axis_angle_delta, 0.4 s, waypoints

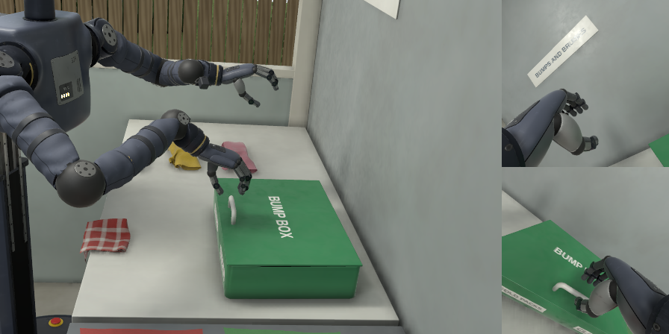R 548 26 172, 19 8 -98, 91 36 21, 36, tips 15 23 124, 21 73 126, 4 74 125, -12 74 122, -28 76 109. L 546 340 333, 69 27 -67, -62 -25 -74, 55, tips 15 -12 124, 21 -82 125, 4 -82 125, -12 -83 122, -27 -83 109. Base. Camera 917 -1326 832, -21 89 -39, 96 26 8

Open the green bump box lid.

right position: 0.6 0.4 -2.9; rotation: 0.83 -0.48 0.28 0.1; gripper: 3.8; thumb: 0.0 -0.2 0.0; index: 0.0 0.0 0.0; middle: 0.0 -0.1 -0.1; ring: 0.0 0.0 0.0; little: 0.0 -0.1 0.0
left position: 0.0 0.1 0.0; rotation: -0.29 0.61 0.74 0.2; gripper: 5.6; thumb: 0.0 0.0 0.0; index: 0.0 -0.1 0.0; middle: 0.0 0.0 0.0; ring: 0.0 -0.1 0.0; little: 0.0 -0.2 0.0
base: 0.0 0.0 0.0
